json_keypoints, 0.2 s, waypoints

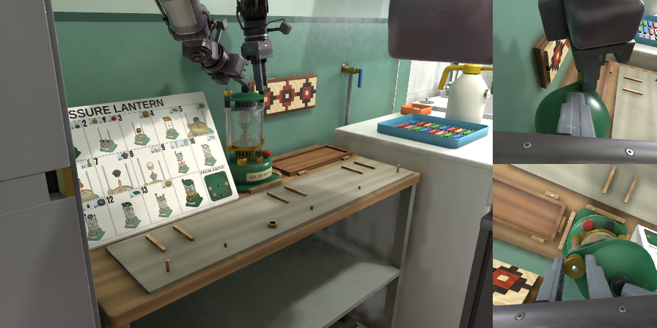R 585 -27 272, -11 -6 -99, -44 90 0, 24. L 586 38 290, 21 -85 -49, -97 -23 0, 0. Base. Camera -243 740 433, 72 -61 -33, -65 -76 0
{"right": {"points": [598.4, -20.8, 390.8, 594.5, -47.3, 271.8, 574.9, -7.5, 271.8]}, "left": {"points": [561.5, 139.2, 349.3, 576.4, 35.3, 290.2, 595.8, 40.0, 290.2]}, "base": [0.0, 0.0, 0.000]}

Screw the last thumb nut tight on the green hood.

{"right": {"points": [599.1, -22.2, 390.2, 591.9, -43.6, 271.2, 578.2, -13.1, 271.2]}, "left": {"points": [561.2, 139.2, 346.1, 575.7, 35.9, 286.0, 595.1, 40.6, 285.9]}, "base": [0.0, 0.1, 0.000]}
